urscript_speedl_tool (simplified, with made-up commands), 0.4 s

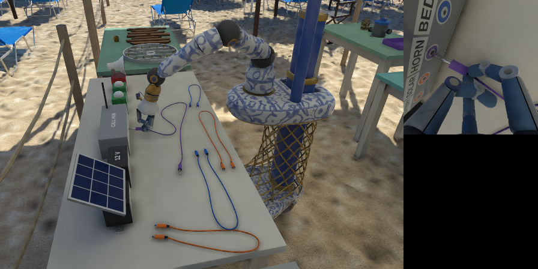R -252 700 1121, -29 96 -5, 94 30 18, 14, tips 0 29 102, 8 0 137, -8 0 137. Base. Camera 735, 0 54 84, 100 -1 0

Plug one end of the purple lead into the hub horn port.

speedl(in_tool([0.000, -0.011, -0.002, 0.10, 0.00, 0.00]), a=5)
rq_move(232)
set_thumb([0.000, 0.000, 0.000])
set_index([0.000, 0.000, 0.000])
set_middle([0.000, 0.000, 0.000])
set_base([0.000, 0.000, 0.000])
